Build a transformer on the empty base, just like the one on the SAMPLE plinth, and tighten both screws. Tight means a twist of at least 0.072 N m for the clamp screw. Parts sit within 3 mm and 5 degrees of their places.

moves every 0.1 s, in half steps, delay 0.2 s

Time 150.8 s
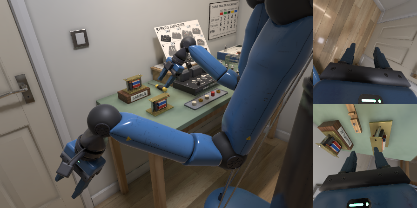C528 R500600502444583508551542425051e591594462 L431607347443582496427451548055e538591355

R507492510513504495500
R503494505
hold
R500500500
hold
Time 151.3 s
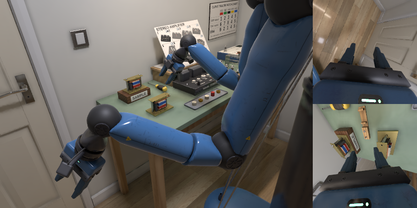C528 R502597506449582525550552431051e591594462 L431607347443582496427451548055e538591355

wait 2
R500496500 L500496500
R500486500e500486500 L500486500e500486500
R500472500e502470499 L500472500e500470500
R500458500e500460500 L502458499e500460500
R502450499e495458503 L502450499e497458499
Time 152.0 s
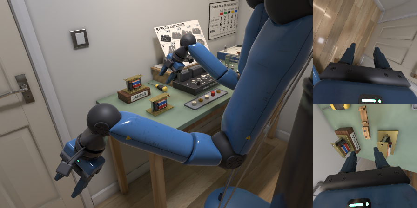C528 R502596506449583525550552431051e591593462 L431605347443582496427451548055e538589355

R502450499e495458503 L500450500e497458499
R500454500e496460502 L500454500e498460501
R500460500e498460501 L500460500e500460500
R500462500e502460499 L500462500e500460500
R500462500e500460500 L500460500e500460500
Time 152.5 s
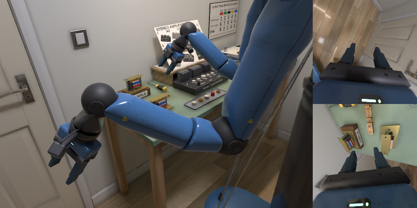C528 R502583506449582525550552431051e590582462 L431593347443582496427451548055e537578355

R500460500e500460500 L500460500e500460500
R500460500e502460499 L500460500e500460500
R500462500e502460499 L500462500e503460501
R502470499e505460497 L500470500e504462500
R502482499e507470496 L500482500e504472500
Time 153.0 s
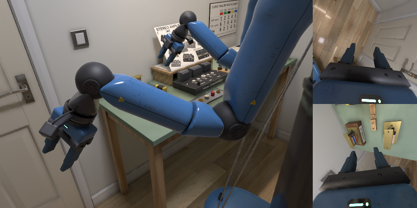C528 R502571506449582525550552431051e590568462 L431580347443582496427451548055e537565355

hold
R500498500
hold
L500498500
hold
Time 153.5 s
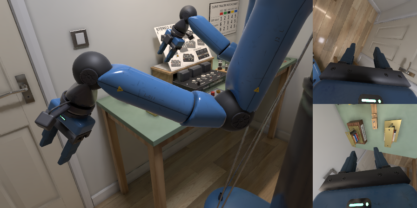C528 R502568506449583525550552431051e591565462 L431577347443582496427451548055e538561355

R497508504498500496496
R492528507495500491500
R482552510491500484490
R473580517488500474500
R468598520486500469486
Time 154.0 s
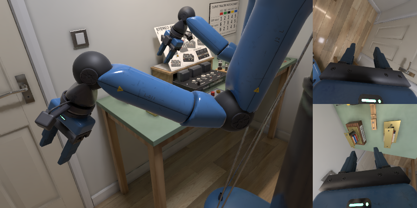C528 R501570506452584523552549430051e589565463 L431577347443582496427451548055e538561355

R466604521483502468500
R466604521482502467500
R468602522484502466500
R472594520486500469500
R476580515488500477500
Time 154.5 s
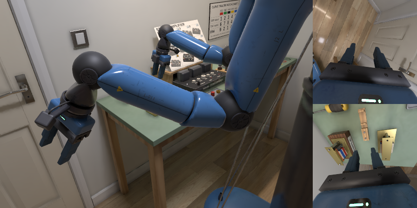C528 R492597511478597510562522424036e574562471 L431577347443582496427451548055e538561355

R481564510491502484500
R489546506495500491500
R496530502498500496500
R501520502
R500514500
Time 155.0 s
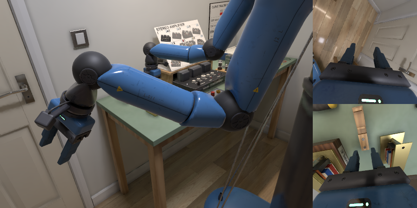C528 R486618515499600500564501423036e558555479 L431577347443582496427451548055e538561355

R500510500
R500506500
hold
hold
hold
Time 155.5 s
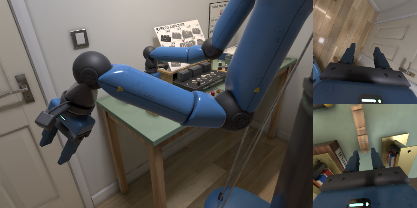C528 R486622515500600500563500423036e557555479 L431577347443582496427451548055e538561355

R502508499
R501516497
R499522498
R500522500
R500518500
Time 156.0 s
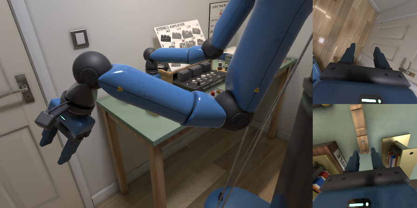C528 R486626515499600500563500423036e557554479 L431577347443582496427451548055e538561355

R500512500
hold
R500500500
R500500500500500500464
hold
hold
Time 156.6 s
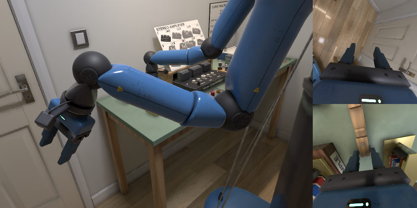C528 R486629515500600500563500423036e557554479 L431577347443582496427451548055e538561355

hold
R500498500
hold
hold
hold
hold
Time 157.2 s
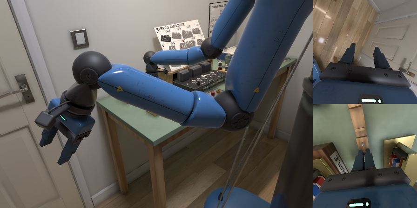C528 R486629515500600500563500423008e557554479 L431577347443582496427451548055e538561355

hold
R500488500
R500474500
R502458499
R504446498
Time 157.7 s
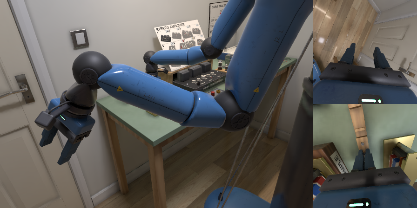C528 R486627515499600500563500423008e557554479 L431577347443582496427451548055e538561355

R512438489
R524438473
R542448455
R554460441
R556470440499500498500
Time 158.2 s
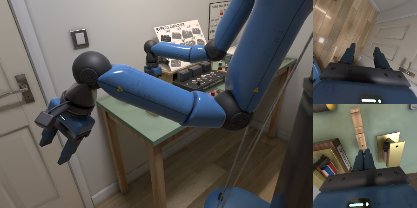C528 R489613512499600500563501423008e561557477 L431577347443582496427451548055e538561355

R549478448
R535494463
R520506478
R509510491
R503512496
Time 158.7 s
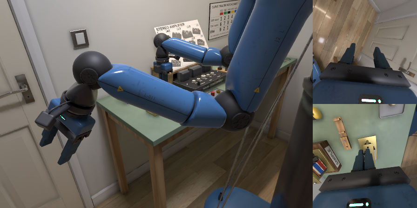C528 R503605498500600500563500423008e576562468 L431577347443582496427451548055e538561355

R502512499
R500510500
R500508500
R500506500
R500504500
